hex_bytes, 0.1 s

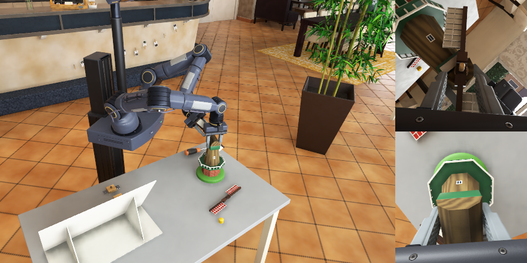R 125 820 1220, 0 100 0, -97 0 -26, 51. L 88 783 1286, 65 47 -60, 68 -71 19, 38. Base. Camera 1018, 3 52 85, 100 -5 0

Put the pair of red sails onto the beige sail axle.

8008008008008008009F87FB80975C800800800A83800800800
